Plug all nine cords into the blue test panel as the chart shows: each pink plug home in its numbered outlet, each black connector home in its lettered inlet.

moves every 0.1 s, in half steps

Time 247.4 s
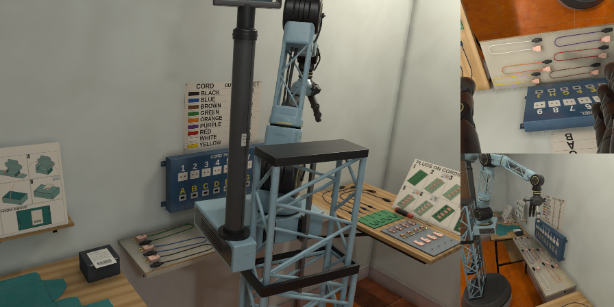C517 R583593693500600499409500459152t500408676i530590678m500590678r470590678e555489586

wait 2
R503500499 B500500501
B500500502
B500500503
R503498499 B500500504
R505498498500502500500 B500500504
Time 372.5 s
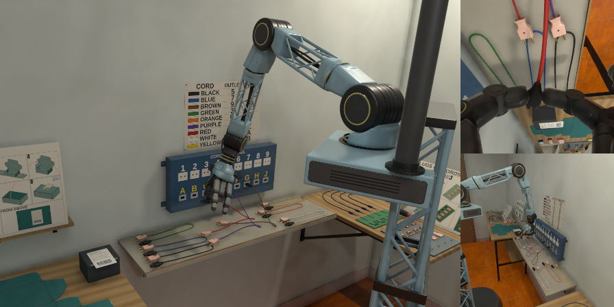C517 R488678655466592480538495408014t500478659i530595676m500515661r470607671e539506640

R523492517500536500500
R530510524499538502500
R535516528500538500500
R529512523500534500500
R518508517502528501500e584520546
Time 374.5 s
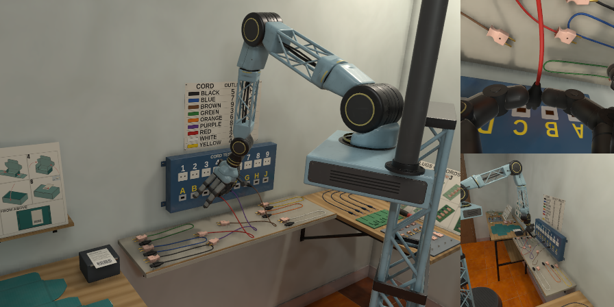C517 R495678670468592523431495427014t500478659i530594677m500515661r470608671e528501630

R472528542501514498500
R473532540501506498500
R478524531
R489512517
hold
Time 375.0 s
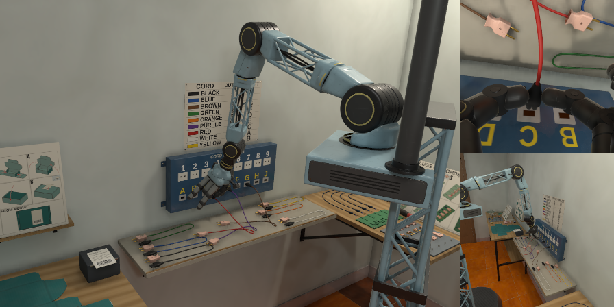C517 R489684679470592525428495431014t500478659i530594677m500515661r470608671e527509632

Rt500512493i500499500m500483490r500499500
Rt500509495i500498501m500488494r500499501
Rt500508495i500499500m500489494
Rr500503498
Ri500501499
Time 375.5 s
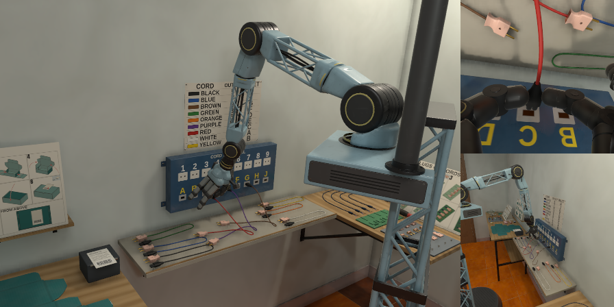C517 R489684678470592525428496430014t500478659i530593677m500515661r470604673e526509632

hold
hold
hold
hold
hold
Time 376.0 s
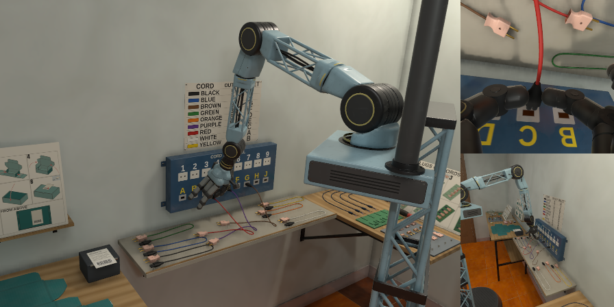C517 R489684678470592525428496430014t500478659i530594676m500515661r470604673e526509632

R496498507497502496500
R493496512495502493500
R492496514494502490500i500501500m500488493r500504497
R494496515494502490500m500489494
R491496511
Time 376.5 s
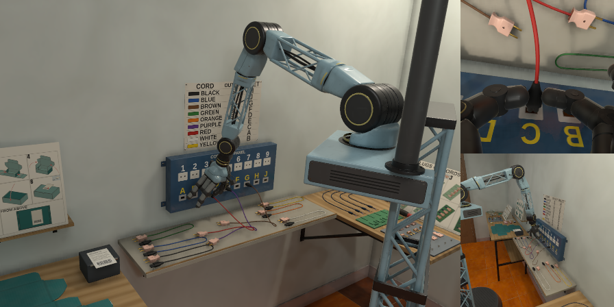C517 R488684682477595522427498432014t500478659i530595676m500515661r470603674e530509635

R492498510
R495500509
R495500509
R492498510m500488493
R491498513t500509495m500485492
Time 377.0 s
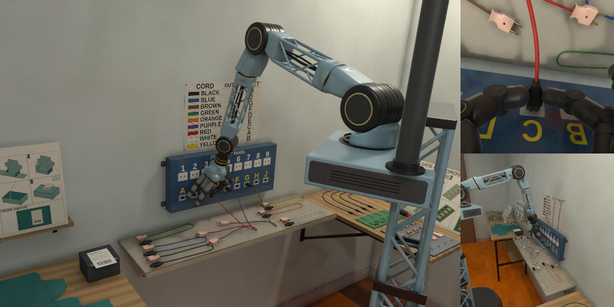C517 R487684683477595521427498432014t500478658i530595676m500516661r470602674e532510637

R488500514t500511494m500483490
R488502514t500512493m500481488
R490500515t500513493m500479487
R489498517t500515492m500477485
R488498518
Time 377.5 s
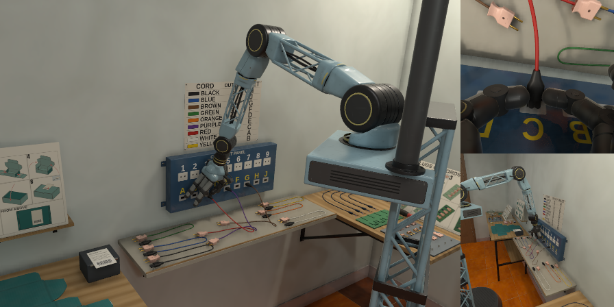C517 R485684685478595521427498432014t500479659i530595676m500516661r470602674e533512638

R488498518
Rm500476485
hold
R497494505
R500494500
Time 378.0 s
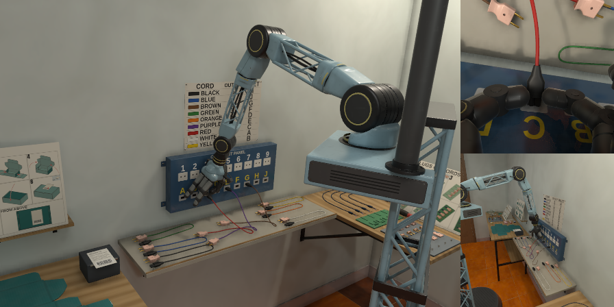C517 R484684686477595521428498431013t500479659i530595676m500515661r470603674e534512639

R501494498
hold
hold
hold
Rt500508495m500488493r500501500
Rt500500499m500499500
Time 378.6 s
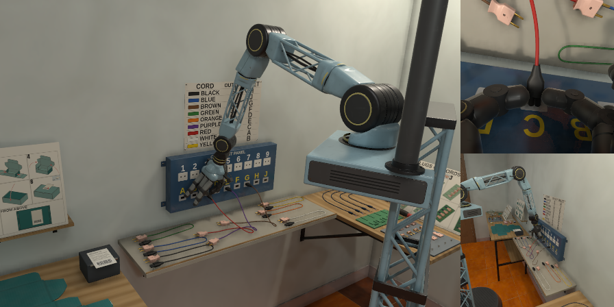C517 R485684686477595521427498431013t500478659i530595676m500515661r470603674e533511639

Rt500499500m500501500
Rr500501499
Rt500498500m500502500r500503498
Ri500502499m500502500r500504498
Rt500496500i500505497m500506500r500505497
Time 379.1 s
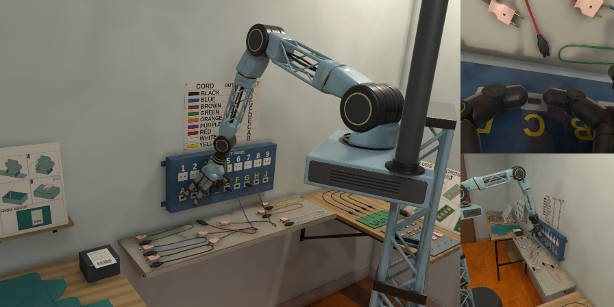C517 R484684686477595521427498432017t500477659i530595676m500517661r470606672e533511639

Rt500497500
Ri500504498
Rr500499500
Rr500499501
Rr500498501
hold
Rr500498501
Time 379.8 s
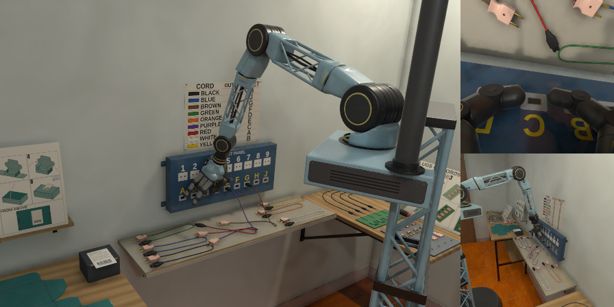C517 R484684686477595521427498432025t500474659i530600673m500522661r470606671e533511639

R501504494503502504500r500499501
R506508485510508510500r500498502
R509510480516510516500t500501500i500503499r500501500e419504432
R506508481518510517500t500502499i500513492m500499499r500511492
R508504490514508512500i500518489r500509493
